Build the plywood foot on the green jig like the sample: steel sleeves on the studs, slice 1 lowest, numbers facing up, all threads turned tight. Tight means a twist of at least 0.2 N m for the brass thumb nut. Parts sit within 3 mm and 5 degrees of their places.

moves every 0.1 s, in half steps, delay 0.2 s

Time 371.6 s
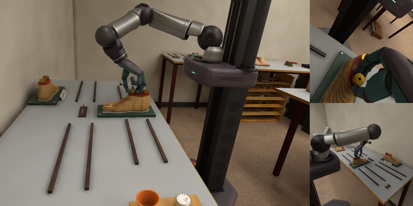C521 R481568465500600499593500536022t515528625i524565626m506565625r490540566l479539560e482492531

R499498502t501516495i498492497m499495497r500500498l500500498
R499498502500498500500t502522493i498490496m499493496r500500497
Rt502520493i498489496l501500497
Rt502520494i498487496m500491497r500500497
R502498501500512500500r500500497l501500497
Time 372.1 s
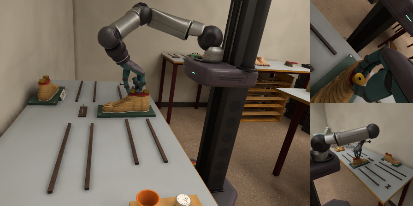C521 R481567465500600500586500550018t515530624i524564626m506563625r490540564l479539558e481492529

R502498501500532500500
R501498503500552500500r500500497l500500498
R501498503500562500500l500500498
R501498503500556500500t504520493r499500497l500500498
R502498501500538500500
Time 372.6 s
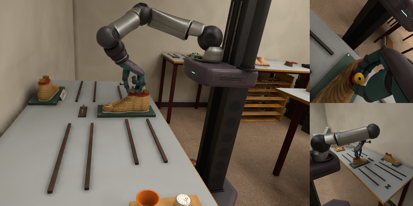C521 R481567465500600500594500534017t513530624i525563626m506563625r491540560l479539554e482492533

Rt507523492i497488496m500489496r500501498l500501498
Rt508525491i497487495m500488495
Rt509528489i497485494m499486494
Rr499501499l500501499
R501498498498504499500t510528489
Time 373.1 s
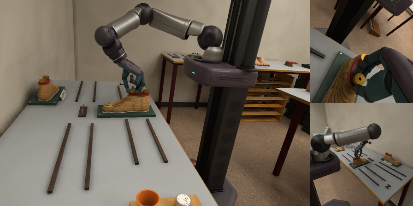C521 R481567466500600501599500514016t511531624i525562625m507563625r491540557l479540552e483491537

R501498498498520499500r499502499e505504519
R501498498500542500500
R502498501499558502500
R500498500499564502500
R502498501500548500500t512527489i495484494
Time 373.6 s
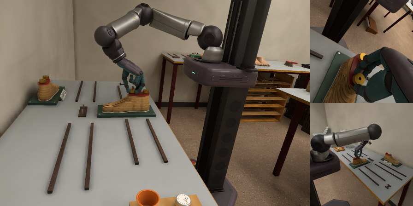C521 R481568465500600500600500502015t511532624i526561625m505563625r490542556l478541551e484491540

hold
hold
Rt515527489
hold
Ri496482493m501491495
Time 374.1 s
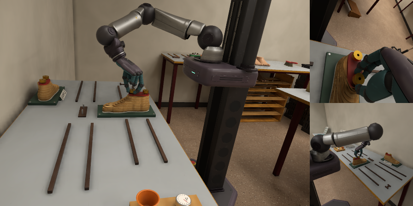C521 R481568465501600500597500477015t511532624i524563626m505560624r490542556l478541551e486491545

R501498503499498502500t507514496i498491497m500495498
R501498503499490502500t499500500i501500500m499500500e497508497
R502498505499464502500t500498500i501502500m499502500
R503498503500426500500t500496500i500504500m500504500
R503498503500392500500t502493500i499507500m501508500r500499502l500499501
R502498501500372500500t504493500m501509500r501497503l501497503
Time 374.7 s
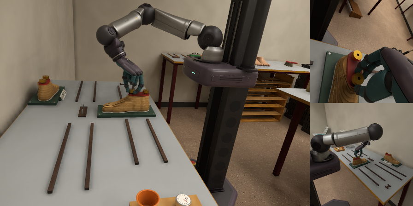C521 R481567465500600500599500487019t510529624i525565626m505562625r490542556l478541551e485492542

R502498501502364501500t503496500i500503499m501506500r500498506l500498505e482468398
R502498501502362501500i500500499m501502500r500499504e496432393
R504498501502362501500t501506501i500494500m501497501r500500507l500500506e511408395
R504498501503362499500t501505500i500496500e522404410
R503496503503384499500t501505500i500496500m500496500l501500503
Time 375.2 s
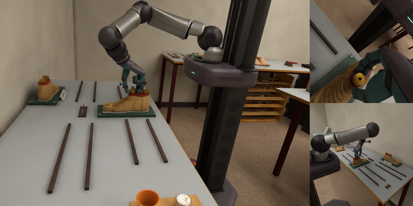C521 R481568465499600499573501568032t514523624i524570625m506570625r490540562l478539556e482484522

R501496503503424499500t501505500i500494500m500495500
Ri500495500m500495500
Rt500499500i500495500m500495500
Rt500505498i499497499m500498499
Rt501517495i498492498m500494497r500501498l500501498
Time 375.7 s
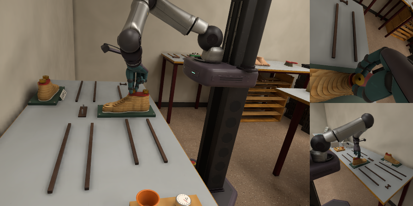C521 R481567466500600500521500598020t515528625i524564626m506564626r490540566l479539560e485475514

R502500501500504500500t502527491i498488496m499490495r500500497l501500497
R502500501500522500500t502529489i498486495m499488494l501500497
R501498503500542500500i498485494m499487494r500500497l501500497
R501498503498558499500t502528489r500500497
R502498501498562499500i497486495r500500497l500500498
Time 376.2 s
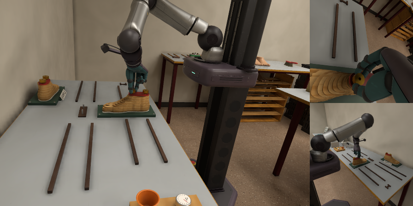C521 R481567465500600501529499596017t515531624i524562625m506563625r490540563l479539556e485476515

R504498501500548500500t505528489r500500497l500500498
hold
Rt509528489r500501497l500501498
hold
hold
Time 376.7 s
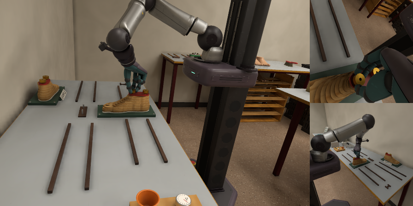C521 R481567466500600501555499583016t510531624i524561625m506563625r491540559l479540553e484477517

Rt511528489r499501499l500501499
R504498500498512499500
R504498500498532499500
R504498500500552500500t512528489i497487495m500486494r500501499l500501499
R504498500500564500500e497512529
R503498499500556500500
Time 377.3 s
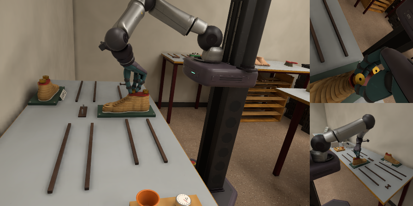C521 R481567466500600500566500575016t510531624i525561625m506563625r490542557l478541552e484477518

R502498501500538500500t514528489i496485495r500501499
Ri496484494m499489495
hold
R499498504
Rt516528489
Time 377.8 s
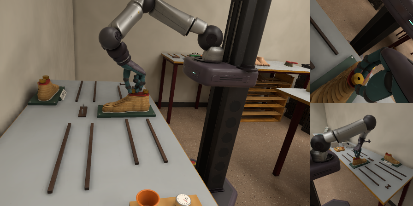C521 R482567465501600501582499557015t510532624i524563625m507561624r490543556l478542551e484478521

Rt513521493i497487496m499492497
Rt504507498i499496499m500497499
Rt500499500i500501500m500501500
Rt500497500i500503500m500503500
Rt501495500i500505500m500505500
Rt505492500i500507499m500508500r500500503l500498504
Rt505494500i500505499m500507500r500499504l500499503
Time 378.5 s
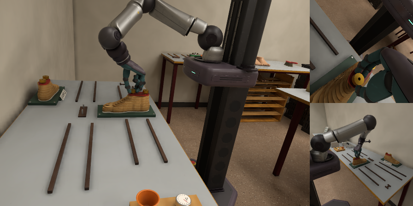C521 R481567465501600501583499556022t509528624i524566626m506565625r490543556l478542551e484478522

Rt504497501i500502500m500503501r500498507l501498506
R502496501t502494501i499506501m500506501r500499504l500500503
R502474501t501483500i499517500m500517500r500501504l500500503
R501448503t501472500i500528500m500528500r500500502l500500502
R500416511t501472499i500528499m500530500r500500502
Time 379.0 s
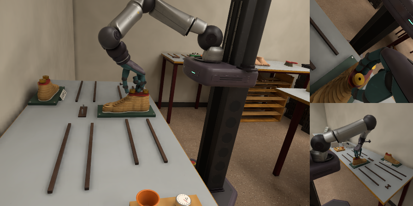C521 R481567465500600500583499556044t514517625i524577626m506577626r490541563l478540557e484478522

R498396523t501480498
R493388540i500508498m500509499r500499501l501500501
R490392554r500499501
R489406560r500499501
R491424557500500500500r500500501l500499501
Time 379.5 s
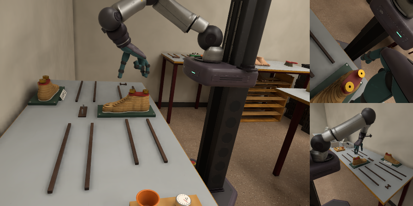C521 R480548470500600500583500556096t515488623i524603625m506606625r490541565l479540559e491466527

R494450538
hold
R499490508
hold
hold
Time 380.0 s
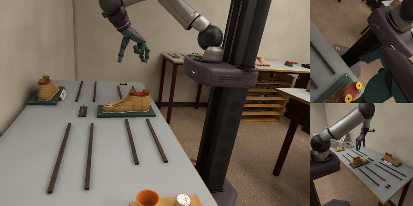C521 R479538477500600500583500556096t515488623i524602626m506606625r490541566l479539560e496461533

hold
hold
hold
hold
hold
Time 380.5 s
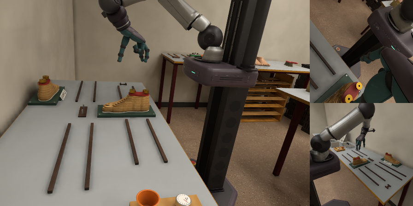C521 R478538477500600500583500556096t515488623i524602626m506606625r490541566l479539560e496461533

hold
hold
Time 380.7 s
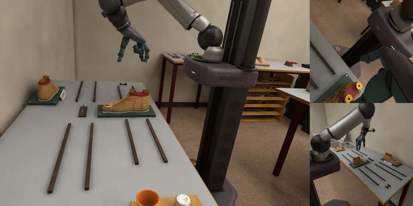C521 R478538477500600500583500556096t515488623i524602626m506606625r490541566l479539560e496461533

hold
hold
hold
hold
hold
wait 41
done
